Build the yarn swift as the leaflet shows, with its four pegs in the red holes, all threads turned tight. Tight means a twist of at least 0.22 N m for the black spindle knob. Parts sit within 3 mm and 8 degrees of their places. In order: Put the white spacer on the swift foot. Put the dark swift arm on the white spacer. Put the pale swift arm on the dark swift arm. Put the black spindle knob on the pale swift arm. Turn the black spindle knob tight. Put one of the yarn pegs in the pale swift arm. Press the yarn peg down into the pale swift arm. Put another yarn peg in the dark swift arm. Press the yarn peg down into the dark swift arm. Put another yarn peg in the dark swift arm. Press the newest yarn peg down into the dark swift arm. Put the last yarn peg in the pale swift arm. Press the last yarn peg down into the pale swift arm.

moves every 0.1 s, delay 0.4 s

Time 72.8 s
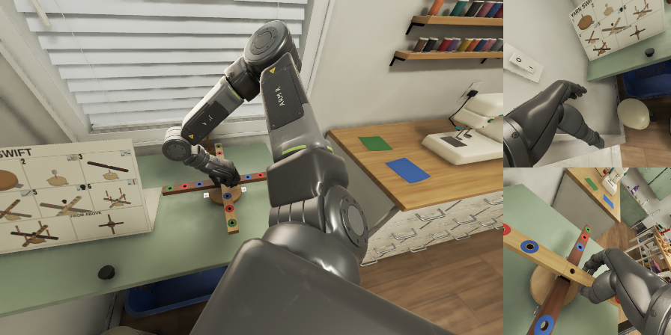C543 R481622352503600499598497519024t514528624i523566625m506567625r490543556l478542551e512525353 L379590208501600500560500420096t515512623i521394624m504394625r487393622l472396602e416573121 E438543

R500500500
hold
hold
R501500500499500499500
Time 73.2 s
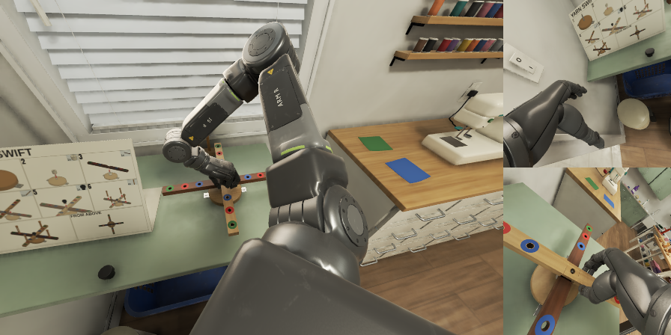C543 R481623352503600499598497519024t514528624i523566625m506567625r490543556l478542551e511526353 L379590208501600500560500420096t515512623i521394624m504394625r487393622l472396602e416573121 E438543

R501501500
R500502500499500499500
hold
R500501500
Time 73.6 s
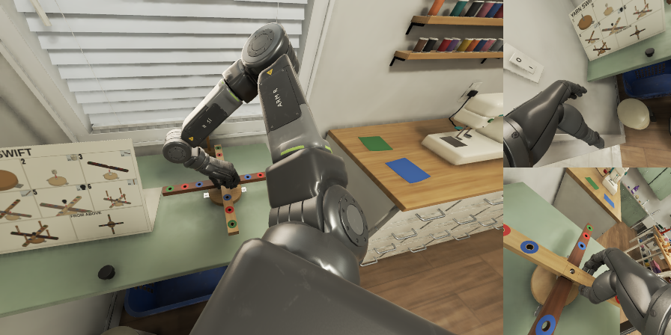C543 R481623352503600499598497519024t514528624i523566625m506567625r490543556l478542551e511526353 L379590208501600500560500420096t515512623i521394624m504394625r487393622l472396602e416573121 E438543

R501501500
R501502500
R501502500501500500500
R500502500
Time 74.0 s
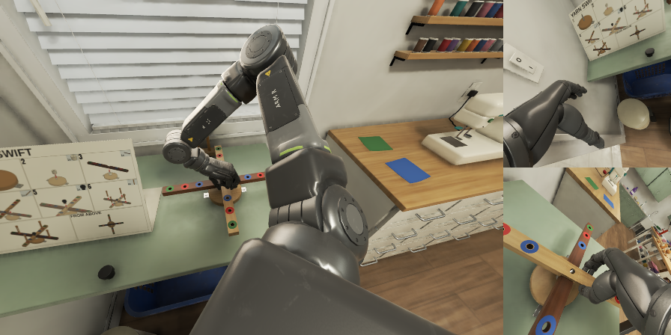C543 R481624352505600497598496519024t514528624i523566625m506567625r490543556l478542551e510527353 L379590208501600500560500420096t515512623i521394624m504394625r487393622l472396602e416573121 E438543

R500503499502500500500
R500503500
R501502500
R501501500
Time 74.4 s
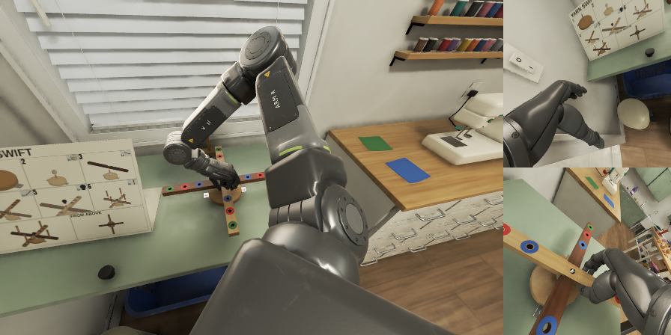C543 R481625352505600498598496519024t514528624i523566625m506567625r490543556l478542551e510527353 L379590208501600500560500420096t515512623i521394624m504394625r487393622l472396602e416573121 E438543

hold
hold
R500499500
hold
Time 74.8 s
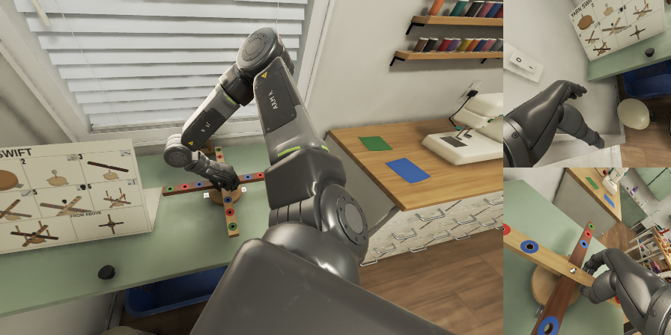C543 R481627352505600499598495519024t514528624i523566625m506567625r490543556l478542551e509528353 L379590208501600500560500420096t515512623i521394624m504394625r487393622l472396602e416573121 E438543

Rt502519494i499490497m500491497
Rt500499500i500499500m500499500
Ri500501500m500501500
Rt500499500i500502500m500502500
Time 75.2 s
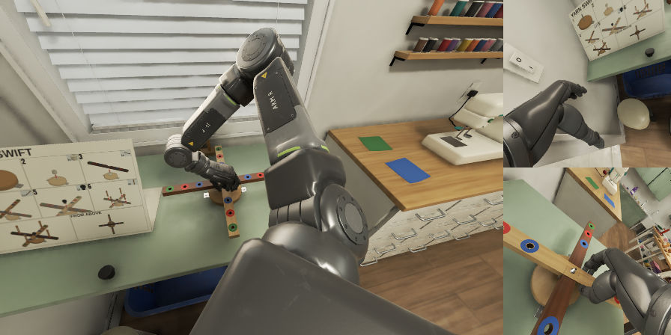C543 R481627352505600499598495519024t514528624i523566625m506567625r490543556l478542551e509528353 L379590208501600500560500420096t515512623i521394624m504394625r487393622l472396602e416573121 E438543

Rt500499500i500502500m500502500
Rt500498500i500503500m500503500
Rt500490500i500508500m500508500r500498504l500498503
Rt501490500i500509500m500509500r500499503l500499503
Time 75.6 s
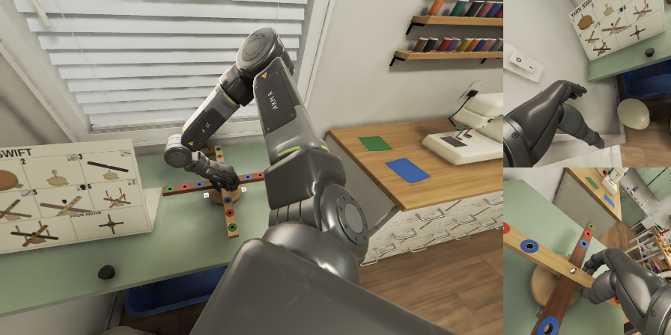C543 R481627352505600499598495519027t514525624i523567625m506568625r490543556l478542551e509528353 L379590208501600500560500420096t515512623i521394624m504394625r487393622l472396602e416573121 E438543

Ri500506500m500506500r500498507l501498506
Rt501497500l501499503
Rr500500504
Rr500500502l500500502
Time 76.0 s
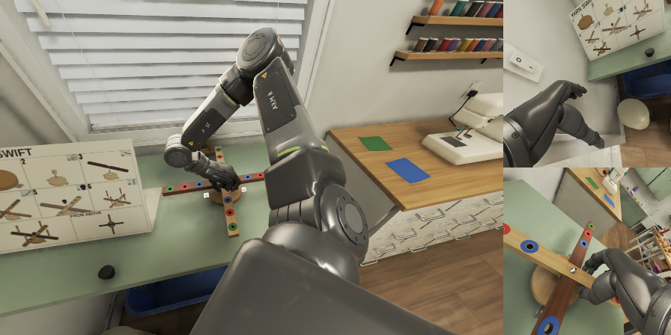C543 R481627352505600499598495519035t514522624i523572625m506573625r490542557l478542551e509528353 L379590208501600500560500420096t515512623i521394624m504394625r487393622l472396602e416573121 E438543

Rr500500502
hold
R500493500r500500502l500500502
R500482500
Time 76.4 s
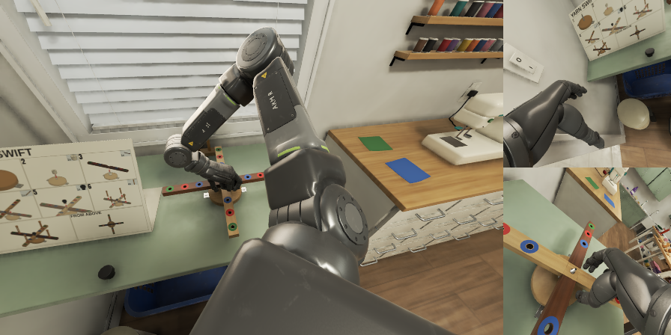C543 R481627352505600499598495519048t515515624i523578625m506579625r490541564l479540556e509528353 L379590208501600500560500420096t515512623i521394624m504394625r487393622l472396602e416573121 E438543

R498469498500499501500e516489498
R494460495500498502500e516484495
R488462491500496502500l501499500
R482476488500493503500
R482490488500493503500
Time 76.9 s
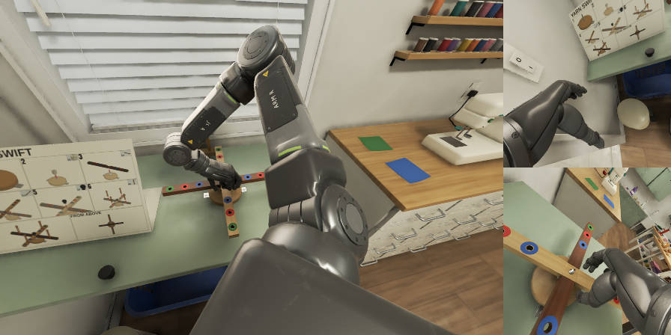C543 R481626352505600499598495519048t515515624i523578625m506579625r490541566l478540559e510526353 L379590208501600500560500420096t515512623i521394624m504394625r487393622l472396602e416573121 E438543

hold
R497500498
hold
hold
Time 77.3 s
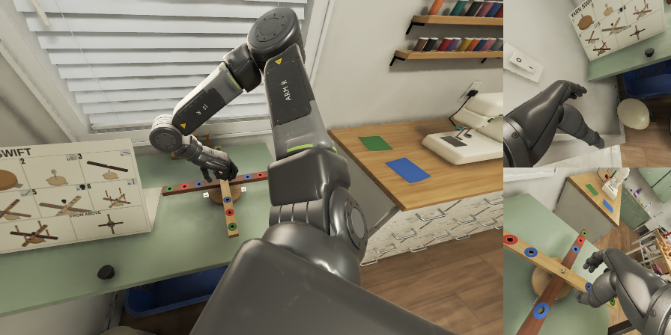C543 R477611349502600500597498524048t515515624i523578625m506579625r490541566l479539559e513520351 L379589208501600500560500420096t515512623i521394624m504394625r487393622l472396602e416573121 E438543

hold
hold
B499498505
B495494518
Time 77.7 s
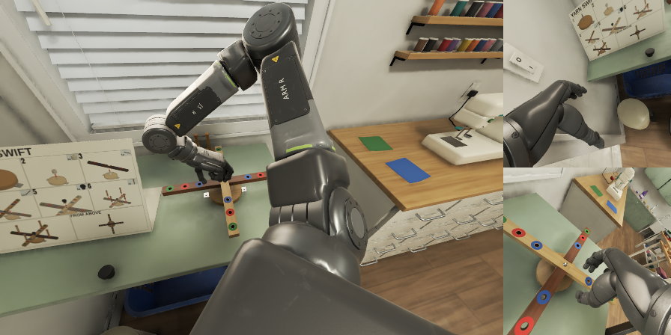C543 R474611347500600500596500528048t515515624i523578625m506579625r490541566l479539559e511519350 L379590208501600500560500420096t515512623i521394624m504394625r487393622l472396602e416573121 E438543

B490489533
B488487538
B491489530
hold
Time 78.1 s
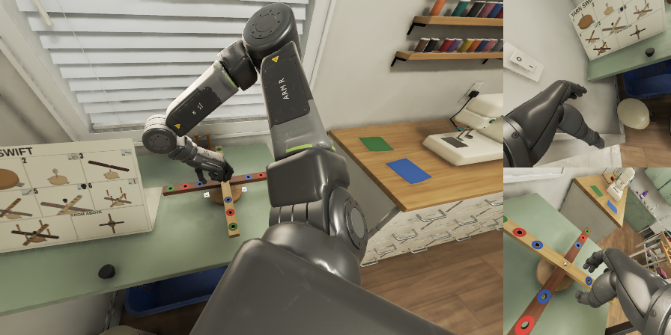C543 R474611347500600500596500528048t515515624i523578625m506579625r490541566l479539559e512519350 L379590208501600500560500420096t515512623i521394624m504394625r487393622l472396602e416573121 E438543

hold
hold
hold
hold
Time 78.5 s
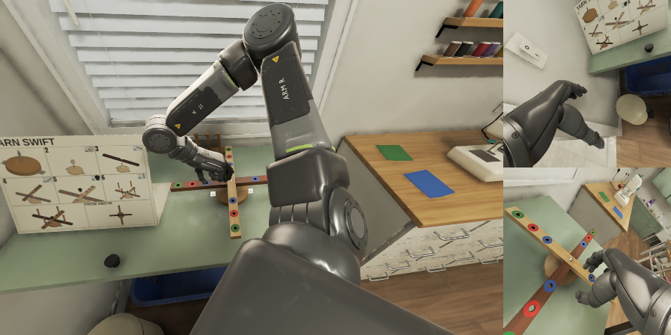C543 R474610347500600500596500528048t515515624i523578625m506579625r490541566l479539559e510519350 L379589208500600500560500420096t515512623i521394624m504394625r487393622l472396602e414573121 E437543

hold
hold
hold
hold
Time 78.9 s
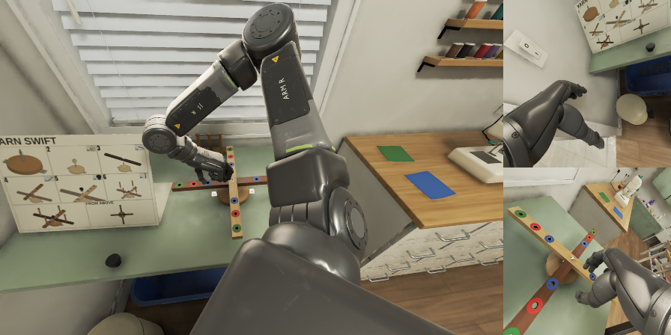C543 R474611347500600500596500528048t515515624i523578625m506579625r490541566l479539559e512519350 L379590208501600500560500420096t515512623i521394624m504394625r487393622l472396602e417573121 E438543

R496492498501498502500t500499500i501502500m500501500
R492483496502495504500t500494500i501508500m500507500
R487471493504490508500i500507500
R483463490504487510500t500495500
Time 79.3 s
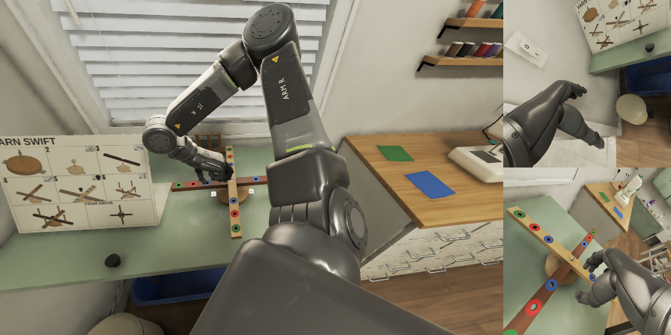C543 R474611347500600500596500528048t515515624i523578625m506579625r490541566l479539559e511519350 L379589208501600500560500420096t515512623i521394624m504394625r487393622l472396602e416573121 E438543

R479456489505485513500
R477453489504485514500
R477451489503485514500
R477451489503485514500e521489493
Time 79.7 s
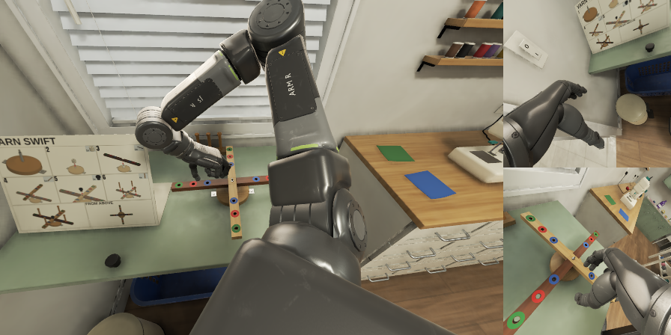C543 R470603345493600503593506536060t515510624i524585625m506585625r490541566l479539559e513516348 L379590208501600500560500420096t515512623i521394624m504394625r487393622l472396602e416573121 E438543

R476450489502485515500
R475450489501485515500
R475449489499486516500
R474449489498486516500
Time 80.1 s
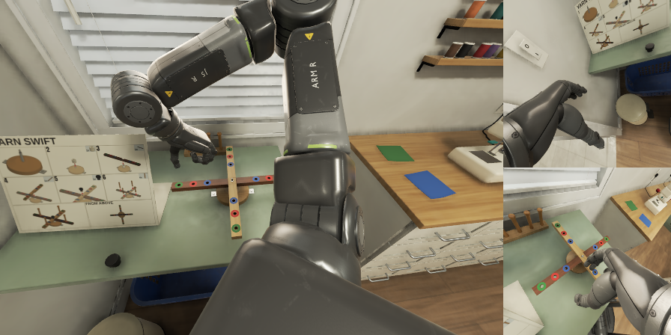C543 R460584341474596505581520555062t515508624i523585625m506585625r490541566l479539559e521508344 L379590208501600500560500420096t515512623i521394624m504394625r487393622l472396602e416573121 E438543

R474448490498486516500
R475450492498485514500
R479460496500484512500e507504503
R485476503503483508500
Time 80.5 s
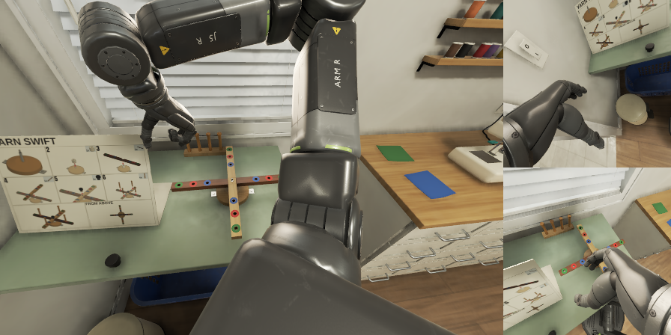C543 R449564336454589498563534570062t515508624i523585625m506585625r490541566l479539559e528505342 L379590208501600500560500420096t515512623i521394624m504394625r487393622l472396602e416573121 E438543

R494497511508483503500
R502514517512484499500
R508525519515485498500
R510528520516485498500
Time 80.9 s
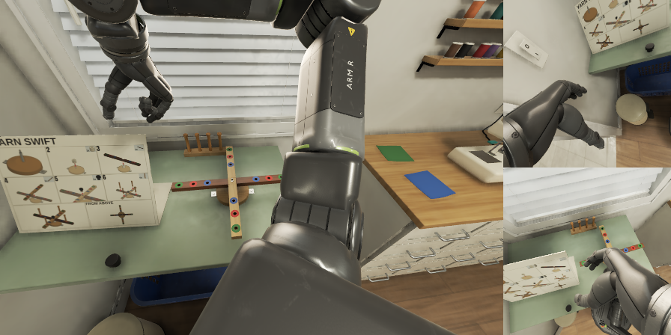C543 R440547333441579486540544580062t515508624i523585625m506585625r490541566l479539559e532505341 L379590208501600500560500420096t515512623i521394624m504394625r487393622l472396602e416573121 E438543

R511528520516486499500
R511529520516486499500
R511529520516486500500
R511529519516486500500
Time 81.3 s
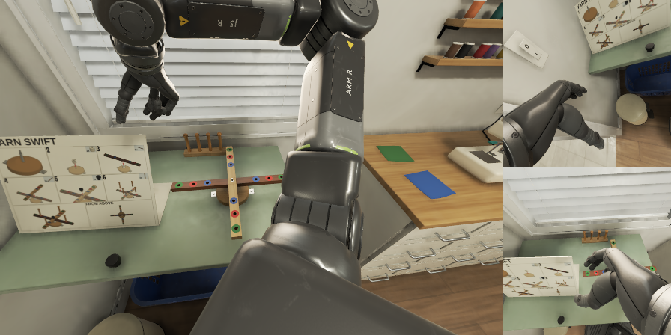C543 R441552339444582487521530593062t515508624i523585625m506585625r490541566l479539559e536510345 L379590208501600500560500420096t515512623i521394624m504394625r487393622l472396602e416573121 E438543

R511528519515486501500e523550512
R511529519516486502500
R511529520516486503500
R511529519516486504500
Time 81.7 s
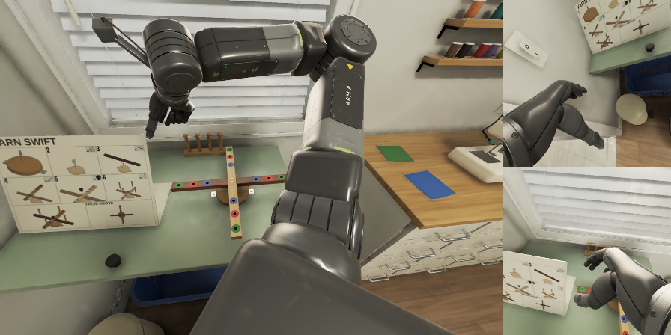C543 R445564347447585494502509600062t515508624i523585625m506585625r490541566l479539559e543522350 L379590208501600500560500420096t515512623i521394624m504394625r487393622l472396602e416573121 E438543

R510528519515486505500
R510529519514486506500e527602474
R511529520514486506500e528588462
R511530518515487505500
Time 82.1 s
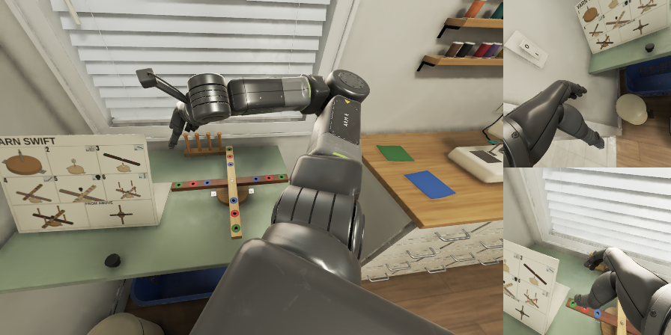C543 R449574354446584501485490598062t515508624i523585625m506585625r490541566l479539559e554544353 L379589208501600500560500420096t515512623i521394624m504394625r487393622l472396602e416573121 E438543

R502533505513488503500
R491535490511490499500
R482529477506495495500
R478519471501500493500
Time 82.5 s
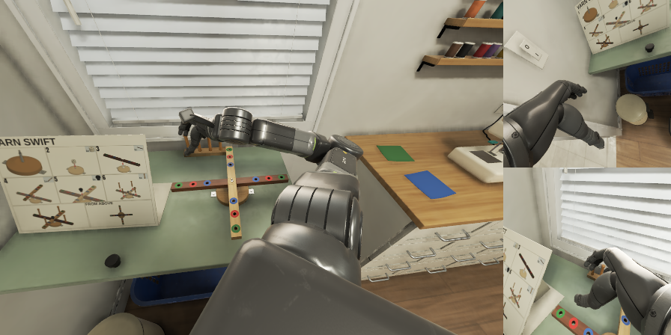C543 R453586362438579506466467588062t515508624i523585625m506585625r490541566l479539559e564582345 L379589208500600500560500420096t515512623i521394624m504394625r487393622l472396602e416573121 E438543

R477511469498503492500e464488529
R479509471498504491500e458501524
R480509472498503491500e452517514
R479509471497502492500e449522508
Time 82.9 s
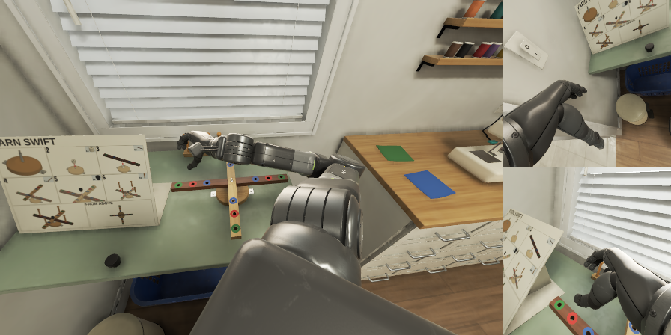C543 R451598360439579509457457579062t515508624i523585625m506585625r490541566l479539559e567592338 L379589208500600500560500420096t515512623i521394624m504394625r487393622l472396602e416573121 E438543

R478509470497502492500e447508513
R477509468497502491500e441498514
R476510466498503489500e436499510
R473512462497503488500e428506500
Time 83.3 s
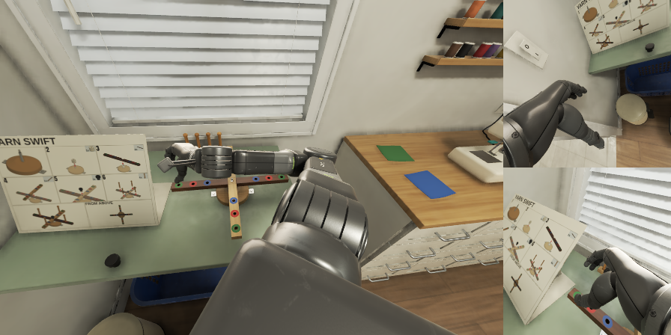C543 R443602348448585509456464582062t515508624i523585625m506585625r490541566l479539559e552592346 L379589208500600500560500420096t515512623i521394624m504394625r487393622l472396602e416573121 E438543

R468514456497503487500e419505493
R465515452496502486500e415497487
R465514451497502485500e418489483
R465514450497502485500e423476481
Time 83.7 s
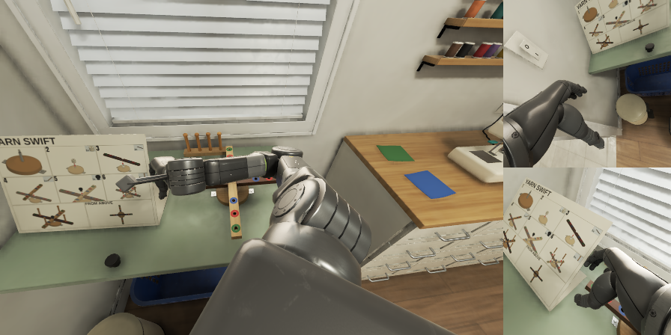C543 R434607334461592508455473585062t515508624i523585625m506585625r490541566l479539559e530595351 L379589208500600500560500420096t515512623i521394624m504394625r487393622l472396602e416573121 E438543

R466515450497502485500e427465479
R468517454497502486500e436464476
R471523459497501487500e448471474
R479524469497500491500e464479478
